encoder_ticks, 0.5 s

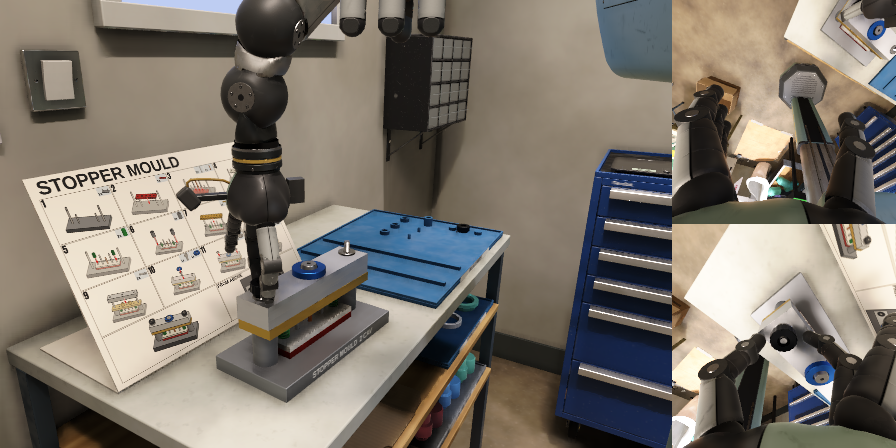R joints 96 -8 -127 72 -55 16 -127, 542 51 143, 0 -1 -100, 50 -87 1, 43, tips 0 -31 145, 23 103 129, 0 29 147, -23 103 129. L joints 151 50 -125 136 -74 36 -100, 373 241 446, 0 0 -100, 0 -100 0, 126, tips 0 76 145, 23 -74 147, 0 -74 147, -23 -74 147. Torso joints 927. Base. Camera 355 640 418, 15 -94 -31, -99 -15 1
3139,1959,599,2865,1421,2234,603,43,0,-31,145,23,103,129,0,29,147,-23,103,129,3767,2612,625,3595,1206,2455,905,126,0,76,145,23,-74,147,0,-74,147,-23,-74,147,927,0,0,2048

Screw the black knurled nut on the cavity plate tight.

3177,1935,528,2883,1501,2281,324,42,0,-30,145,23,103,129,0,29,147,-23,102,129,3766,2611,625,3595,1206,2455,906,126,0,76,145,23,-74,147,0,-74,147,-23,-74,147,927,0,0,2048
